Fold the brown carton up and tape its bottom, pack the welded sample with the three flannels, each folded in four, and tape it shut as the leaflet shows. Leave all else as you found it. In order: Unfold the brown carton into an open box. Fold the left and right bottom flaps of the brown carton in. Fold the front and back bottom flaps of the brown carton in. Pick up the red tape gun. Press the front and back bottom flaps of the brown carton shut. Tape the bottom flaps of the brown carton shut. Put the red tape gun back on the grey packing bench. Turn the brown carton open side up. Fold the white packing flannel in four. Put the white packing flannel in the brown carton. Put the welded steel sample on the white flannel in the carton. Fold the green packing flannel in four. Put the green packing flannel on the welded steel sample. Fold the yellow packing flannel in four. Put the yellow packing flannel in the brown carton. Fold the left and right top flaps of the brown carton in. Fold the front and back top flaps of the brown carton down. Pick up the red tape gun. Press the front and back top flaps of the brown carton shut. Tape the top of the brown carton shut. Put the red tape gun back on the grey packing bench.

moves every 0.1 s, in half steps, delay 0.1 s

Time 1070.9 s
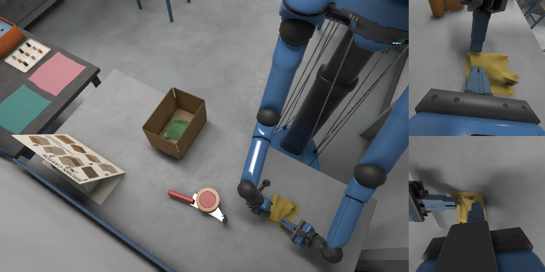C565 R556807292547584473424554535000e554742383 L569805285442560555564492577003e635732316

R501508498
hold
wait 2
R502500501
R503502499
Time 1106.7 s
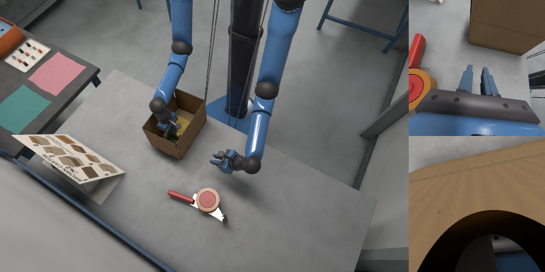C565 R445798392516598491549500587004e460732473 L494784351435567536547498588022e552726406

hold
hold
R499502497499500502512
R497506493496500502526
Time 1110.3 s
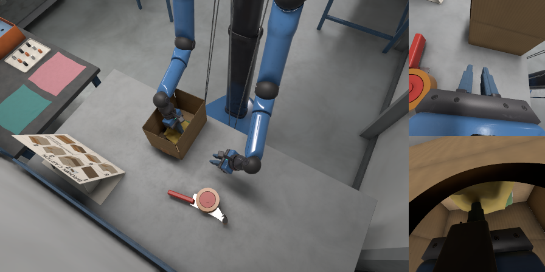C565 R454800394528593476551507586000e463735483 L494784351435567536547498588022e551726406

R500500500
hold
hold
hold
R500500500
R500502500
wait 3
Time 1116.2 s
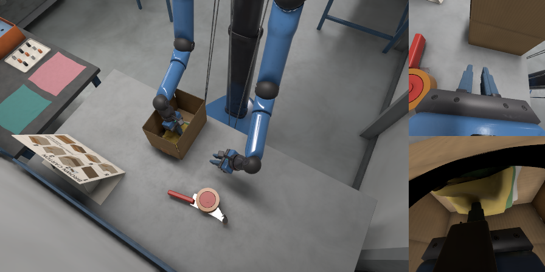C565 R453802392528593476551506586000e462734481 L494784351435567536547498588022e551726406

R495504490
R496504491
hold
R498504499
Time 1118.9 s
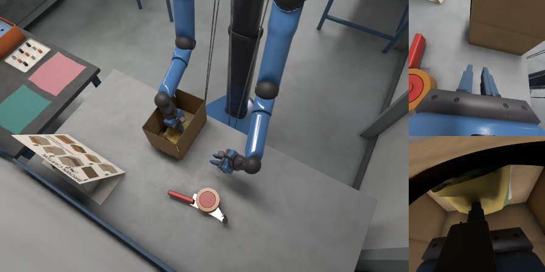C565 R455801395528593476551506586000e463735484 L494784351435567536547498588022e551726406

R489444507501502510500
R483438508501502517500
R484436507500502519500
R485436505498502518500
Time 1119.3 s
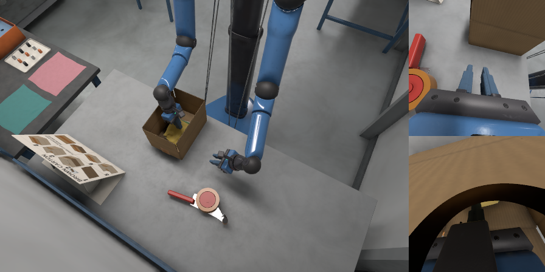C565 R452789397519595476552511585000e464735487 L494784351435567536547498588022e551726406

R487436502495502516500
R491436499492504514500
R492434497488504511500
R493432496485504512500
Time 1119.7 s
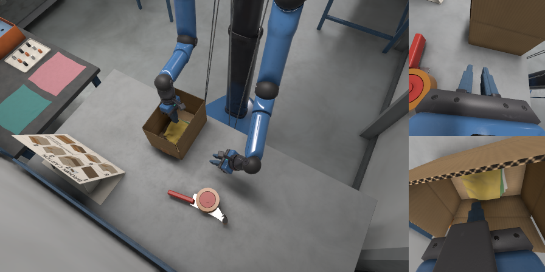C565 R449776397508596473552519584000e465736489 L494784351435567536547498588022e551726406

R496434495485504512500
R496434495486504510500
R496440495488502509500
R497448493488502509500
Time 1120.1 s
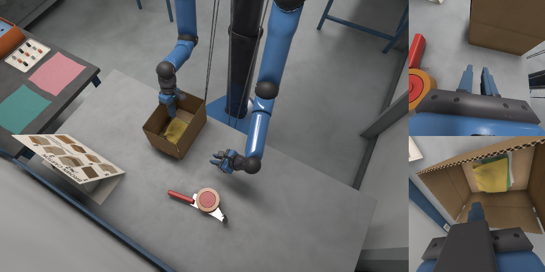C565 R448759396498592462552534578000e466736491 L494784351435567536547498588022e551726406

R498462496491502506500
R498474499495502504500
R498486499
R500496500499500502500
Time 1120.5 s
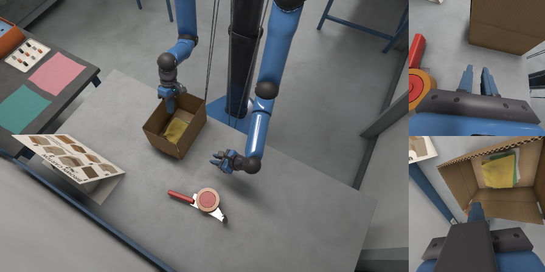C565 R447750395493589455551542575000e466736490 L494784351435567536547498588022e551726406

hold
hold
R503500507 L492494497497500498500
R508500514 L483488494496500495496
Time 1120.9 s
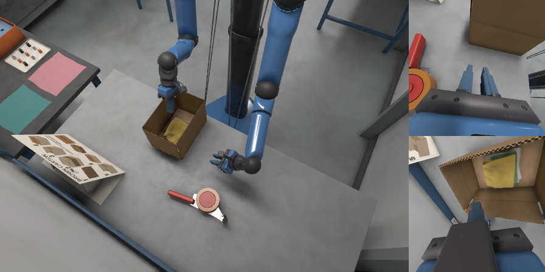C565 R447750395492589455551543575000e466736490 L494784351435567536547498588022e551726406

R514502523499498502500 L471480489494500491500
R519502530 L462474486490500489492
R522502537497498501500 L454470483487500487500
R524504541 L449466480485500486496
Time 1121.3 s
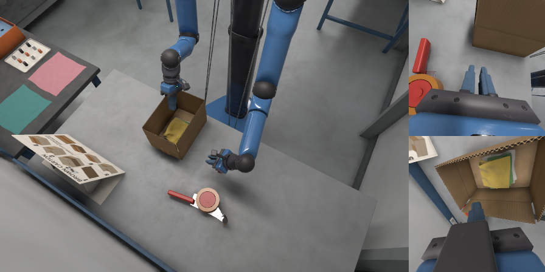C565 R450750399491589455550543575000e467736496 L489780349439572533547500588014e548725405

R525504544500498500500 L445464482486500484500
R525502544499496502500 L445466487486500484500
R524504541 L441470492486500484500
R524506541499498502500 L441474501486500484500
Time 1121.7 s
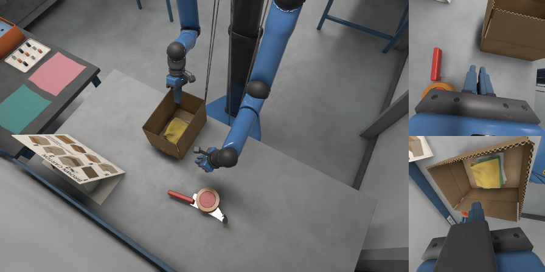C565 R456751409492588453548545575000e469736507 L476772345449583523547504588010e541723403

R525510544 L439478507485500486500
R525512544500498500500 L439482511485500486497
R524512541499496502500 L438482513486502484500
R524514541 L437484518486502484491
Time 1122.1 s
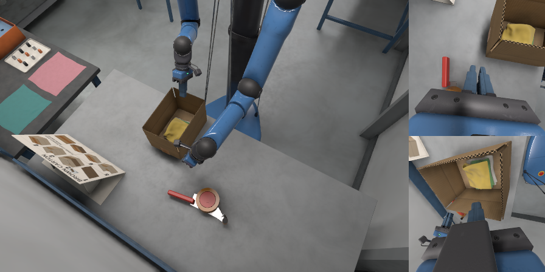C565 R461753419491588453547546576000e468734520 L462767346459590514548508587010e532720403

R524514541497498501500 L438488520485500486500
R524516541 L440494524487498487500
R524518541500498500500 L442500530490498489500
R522520537499496502500 L443506535494500491500
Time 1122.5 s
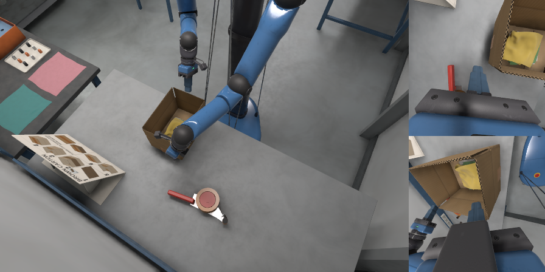C565 R466756428491587451545547576000e464730532 L448765350470595504549512586000e522716405

R516530524 L446512537494500494500
R509542512 L450514539494498494500
R504542505 L455514535494498494500
R500536500 L459512531496498495500
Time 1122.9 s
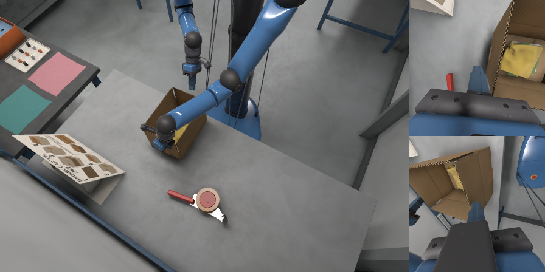C565 R470763434491586450543548576000e459726540 L436767359476597500549513586000e514712408

R499528497 L469508523497498498500
R500520500 L481506516
R500510500 L490502508
L498498503500500500500
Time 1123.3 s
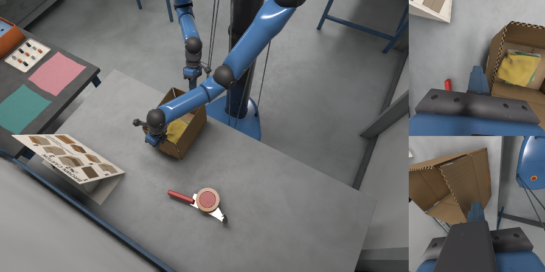C565 R470769434491586450543548576000e459725541 L429770364478598497549514586000e509710410

hold
L501500498
hold
L500500500
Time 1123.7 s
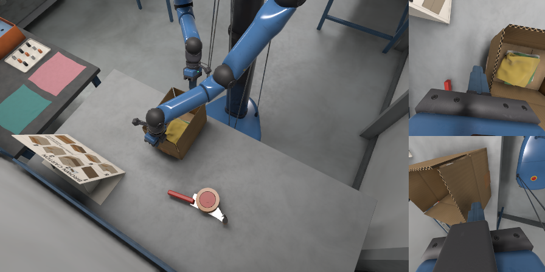C565 R470770434491586450543548576000e459725541 L429770364478598497549514586000e508710410

R498498496 L501500503
R495498492 L502500504
R495500490
R495500490 L502498504
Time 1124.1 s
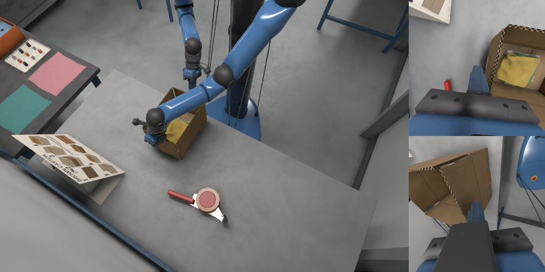C565 R469770433492586451543548576000e460726540 L429770365478598497549514586000e508710411

R495500490 L502498504
R496500491 L502500504
R495500492 L502502504
R495500492 L503500507
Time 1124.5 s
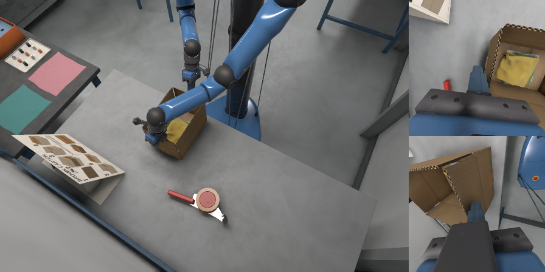C565 R468770430491586451543548576000e462727538 L429770365478597497549514586000e509711411

R495500492 L506500509
R497500493 L506500509
R497500493 L505500510
R495500492 L504500509
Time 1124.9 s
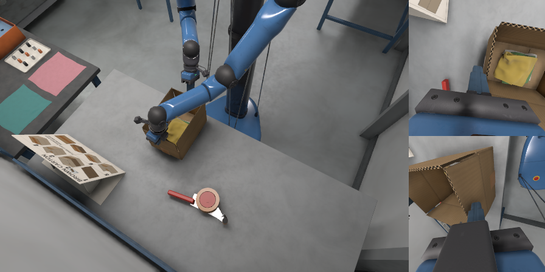C565 R467770429492587451543548576000e463728537 L430770367478598497549514586000e510712412

R495500492 L505502510
R495500492 L505502510
R496500491 L505500510
R496500491 L505500510
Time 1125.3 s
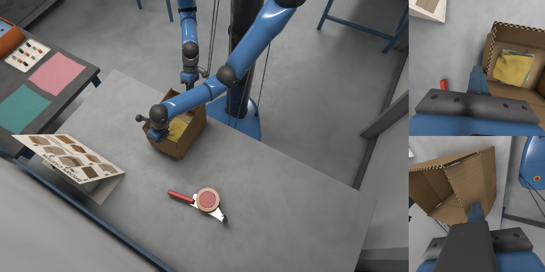C565 R466770428492587451543548577000e464728536 L431770369478597497549514586000e512714414

R496500491 L505500510
R496502491 L507502511
R495502492500500500500 L507502511
R495502492 L506502509
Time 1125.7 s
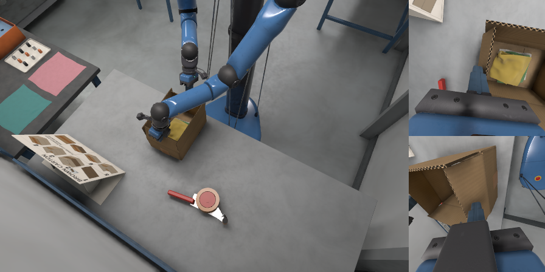C565 R466770426492587451543548577000e465729534 L433770371478597497549514586000e513716416

R496504491 L506502509
R495504490500500500500 L507504511
R495506492 L509504512
R495506492 L507506511
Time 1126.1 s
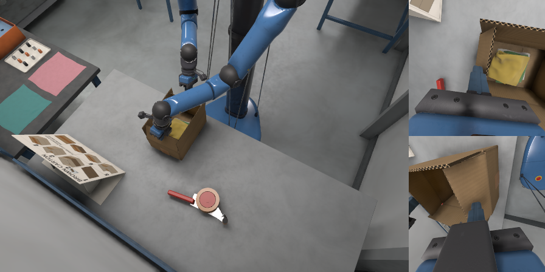C565 R465771424492587451543547577000e466730532 L434771373478597496548514586000e515718417

R497508493 L507508511
R497510493501500498500 L507510511
R497512493 L505510510
R495512492503500499500 L506510509
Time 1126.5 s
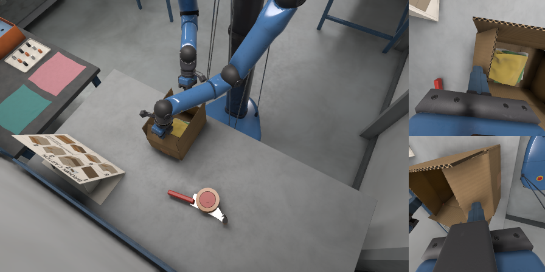C565 R464771423492587451543548577000e467730531 L435771375478597496548515586000e516719418

R495512492 L506512509
R495512492503500499500 L506514509
R494512494504500498500 L505514508
R494514494 L505516508
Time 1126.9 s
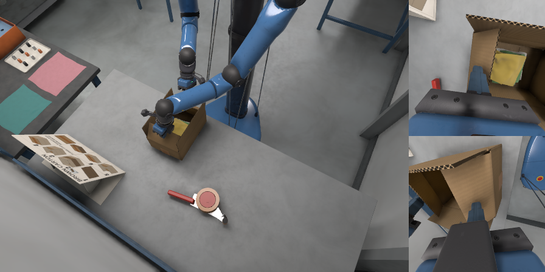C565 R463773421492587452544547577000e468731529 L436773377478597496549514586000e517720420

R494514494504500498500 L506516506
R495514492 L504516505
R495514492504500498500 L504516505
R494514494506500499500 L504516505
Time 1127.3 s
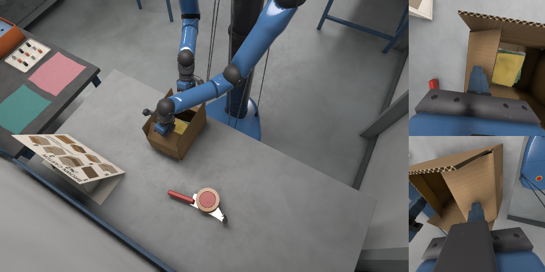C565 R462775420493588453544545578000e469732527 L437775378478597497549514586000e518721421

R496514495507500497500 L505516503
R494514494 L505516503
R494514494504500498500 L505516503
R494512494506500499500 L503516502
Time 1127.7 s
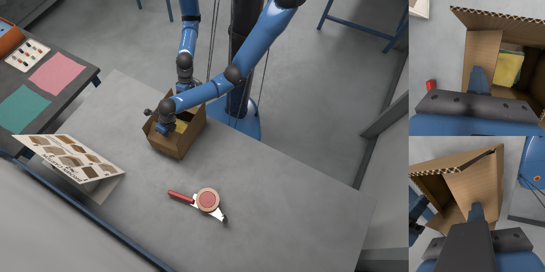C565 R461776418495589455544542579000e469733524 L437777380478597497549514586000e519722422

R496512495507500497500 L503516502
R496514495507500497500 L504514500
R496516495507502497500 L503514499
R495514497507502497500 L503512499
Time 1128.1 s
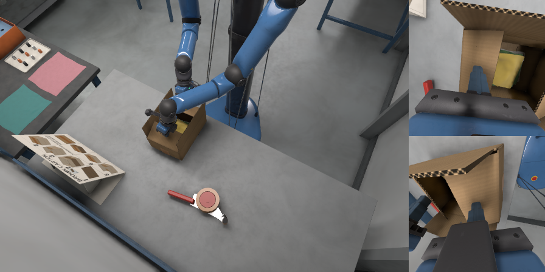C565 R461778417497591458545539581000e470734521 L438779381478597497549514586000e520723422

R497514498507500497500 L503512499
R497516498507500497500 L504514500
R497516498508500495500 L504516500
R498516499508500495500 L504516500
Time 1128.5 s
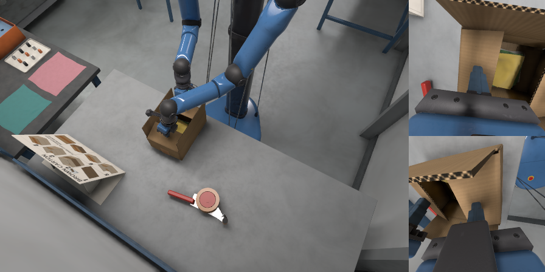C565 R460781416498593462546534582000e470734517 L438781381478597497549514586000e521723423

R499516502508500498500 L504516500
R499514502508500498500 L503516502
R501516503508500495500 L503516502
R500516504508500495500 L505514503
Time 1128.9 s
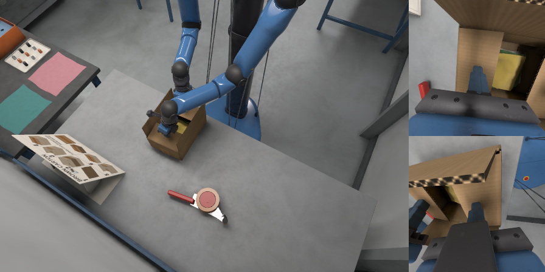C565 R460783416501594466547529583000e470735514 L438783382478597497549514586000e521723423

R501514506508500495500 L505514503
R501514506508500495500 L505516503
R500516504508500498500 L503516502
R500516504508500498500 L503514502
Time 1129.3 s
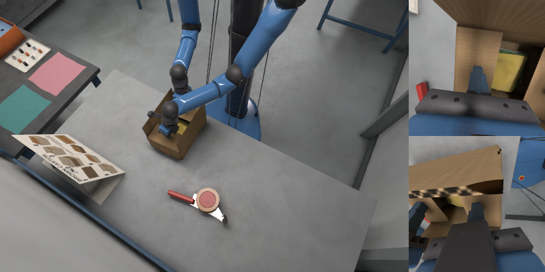C565 R460785416504596472548523585000e470735511 L439786382478597497549514586000e521724423

R501516503508500495500 L503514502
R500516504508502495500 L503516502
R501514503507500497500 L503516502
R501516503507500497500 L502516501
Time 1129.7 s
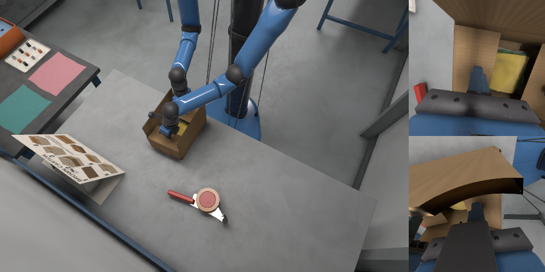C565 R460787416507597476548518586000e469736509 L439787382477597496549515586000e521724423

R501516503507500497500 L502516501
R501516503507500497500 L502516501
R499516502507500497500 L502518501
R499516502507500497500 L501518498
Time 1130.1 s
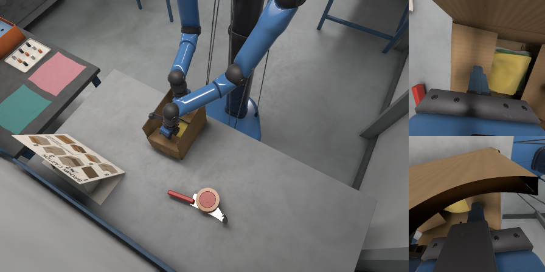C565 R461790417509598481549512587000e469736506 L439790382478597496549515586000e521723423

R499516502 L499516497
R500514500504500498500 L498516496
R501514503505500496500 L498516496
R501514503 L499516497
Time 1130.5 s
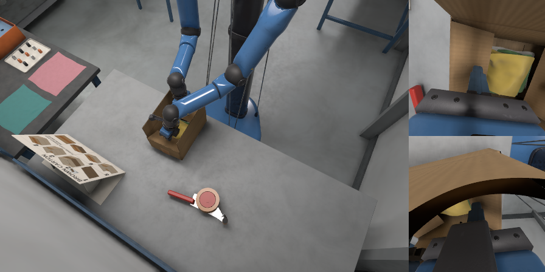C565 R460792417510598485549509587000e469736504 L439792382478597496549514586000e520723423

R502514504503500499500 L498516496
R503514507503500499500 L499516494
R503516507 L499514494
R505516508 L499516494
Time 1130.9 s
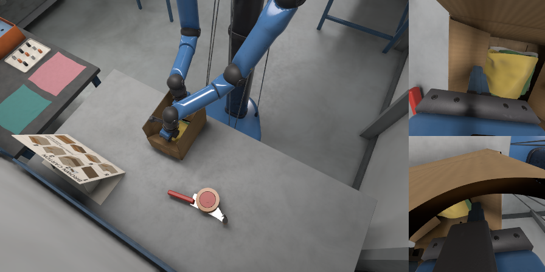C565 R461794418512598487549506587000e469736504 L438794381478597496549514586000e519722422

R505514508501500498500 L499516494
R504512509 L499512494
R505512510 L498510492
R505510510 L496510491
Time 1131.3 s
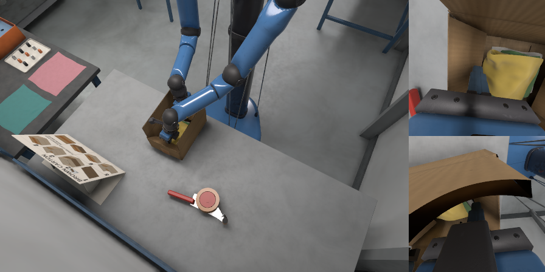C565 R462796419513598487549505587000e469736505 L438797380478597497549514586000e518721421

R505508508 L496510491
R505508508 L495510490
R505508508 L496508491
hold
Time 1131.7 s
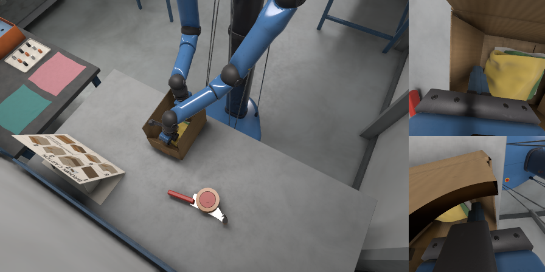C565 R462797421512598487549505587000e469736507 L437799379478598497549514586000e516719419

hold
hold
R498500496 L502498504
R495494490 L507492511
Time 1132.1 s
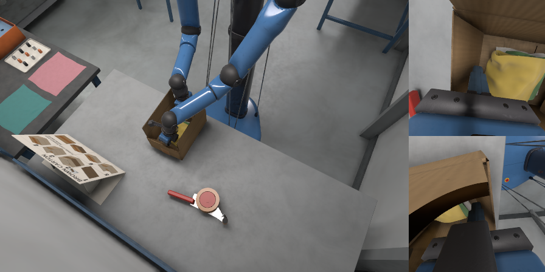C565 R462798421513598487549505587000e469736507 L437799378478598497549514586000e516719419

R491484485 L509480512
R490472482499500502500 L510468514
R492460483491500506500 L509458515
R495452490485500509500 L509452515
